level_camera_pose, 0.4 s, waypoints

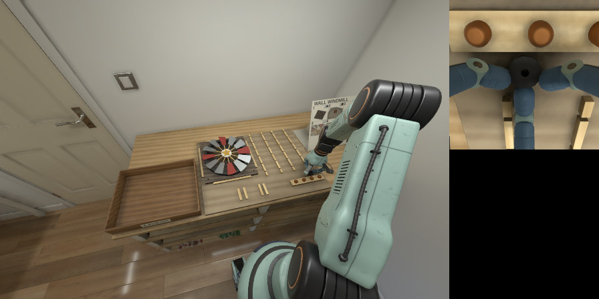R 458 700 434, 2 100 -8, -95 5 31, 15, tips 0 -21 133, 18 12 132, -3 2 130. Base. Head -12 50. Camera 1561, 0 77 64, 100 0 0
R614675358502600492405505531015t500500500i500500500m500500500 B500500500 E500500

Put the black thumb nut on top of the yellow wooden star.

R607659360503600493402504518000t500507496i493492494m503499499
